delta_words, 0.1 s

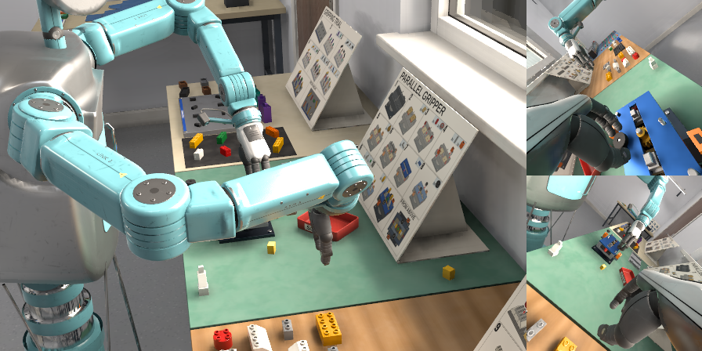R 61 640 1056, 0 100 0, -13 0 99, 18, tips 15 24 124, 15 70 126, 6 43 74. L -56 682 1396, 2 100 -4, -41 4 91, 29, tips 15 -25 124, 24 -69 125, 7 -70 125. Base. Camera 773, -3 42 91, 100 6 0

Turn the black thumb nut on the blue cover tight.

R up 1 close 1t500500500i500500500m500500500 L left 1 near 1 ccw 11 close 1t500500500i500500500m500501500 B500500500
